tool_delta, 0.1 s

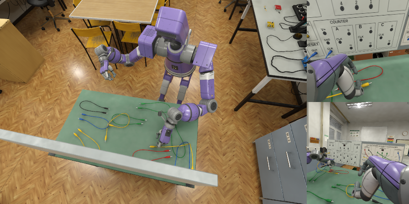R -307 785 632, 48 75 -45, -18 -42 -89, 10, tips 18 29 106, 18 65 108, 6 43 74, -10 40 66. L -19 930 237, -49 87 -7, 3 10 99, 10, tips 17 -29 106, 17 -65 108, 6 -44 74, -10 -40 66. Base. Camera 1018, -4 87 49, 100 4 0

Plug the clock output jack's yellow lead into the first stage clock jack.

R500500500500500500499t500499501i500500500m500500500r500500500 L500490537500500500501i500500500m500501500r500500500 B500500500
